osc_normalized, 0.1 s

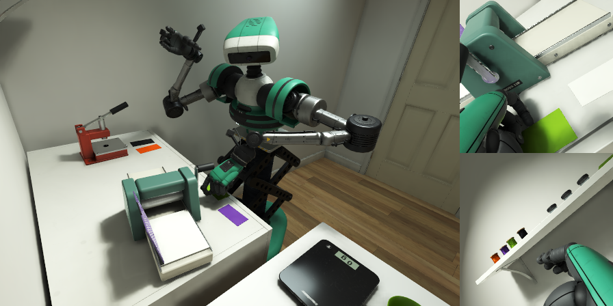R 422 -19 1280, 28 96 3, 87 -27 42, 96, tips 15 -12 123, 21 106 124, 4 106 125, -13 107 122, -28 104 102. L 460 262 827, -2 -12 -99, -100 7 1, 26, tips 16 -19 107, 16 -75 108, 6 -45 65, -10 -42 58, -22 -41 53. Camera 874 792 1325, -58 -67 -45, -78 63 7

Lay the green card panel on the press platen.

[0.000, 0.000, 0.000, 0.000, 0.000, 0.000, -1.00, 0.000, 0.000, 0.000, 0.000, 0.000, 0.000, 0.000, 0.000, 0.000, 0.000, 0.000, 0.000, 0.000, 0.000, 0.000, -0.013, 0.087, 0.027, 0.001, -0.002, -0.006, 0.79, 0.000, 0.000, 0.000, 0.000, 0.000, 0.000, 0.000, 0.000, 0.000, 0.000, 0.000, 0.000, 0.000, 0.000, 0.000]
